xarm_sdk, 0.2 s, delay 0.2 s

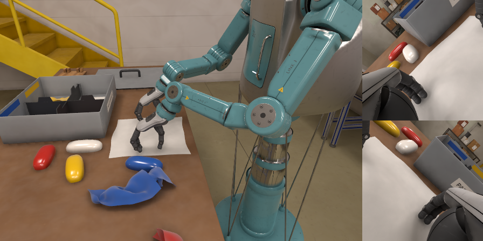R 499 -93 15, -1 0 -100, 100 1 -1, 51, tips 15 14 124, 21 80 125, 4 80 125. L 495 103 16, -2 0 -100, -100 -1 2, 52, tips 15 -13 124, 21 -80 125, 4 -80 125. Base. Camera 446 830 510, -7 -88 -48, -100 8 0
right.set_servo_cartesian([498.8, -93.2, 15.1, -179.1, -0.1, 90.8])
right.set_gripper_position(453)
right.move_thumb(15.1, 13.9, 124.0)
right.move_index(20.8, 80.0, 125.2)
right.move_middle(4.3, 79.9, 125.0)
left.set_servo_cartesian([495.5, 102.6, 15.7, 179.1, 0.2, -89.2])
left.set_gripper_position(460)
left.move_thumb(14.8, -13.3, 124.4)
left.move_index(21.4, -80.3, 125.2)
left.move_middle(4.0, -80.3, 125.4)
base.move(0.0, 0.0, 0.0)

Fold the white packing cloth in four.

right.set_servo_cartesian([498.3, -93.9, 11.6, -179.0, -0.1, 90.8])
right.set_gripper_position(467)
right.move_thumb(15.2, 13.6, 124.0)
right.move_index(21.6, 81.3, 125.1)
right.move_middle(4.2, 81.4, 125.8)
left.set_servo_cartesian([494.7, 102.7, 12.2, 179.1, 0.2, -89.2])
left.set_gripper_position(462)
left.move_thumb(14.9, -13.1, 124.4)
left.move_index(21.4, -80.7, 125.9)
left.move_middle(4.0, -80.5, 125.5)
base.move(0.0, -0.3, 0.0)
